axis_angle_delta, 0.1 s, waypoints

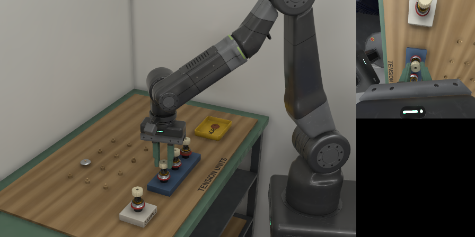R 469 64 90, 0 0 -100, 99 -11 0, 24. Camera 285 1140 780, 12 -88 -46, -99 -14 0

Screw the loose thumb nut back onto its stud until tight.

position: 0.0 -0.1 0.0; rotation: 0.00 0.00 -1.00 48.3; gripper: 1.3
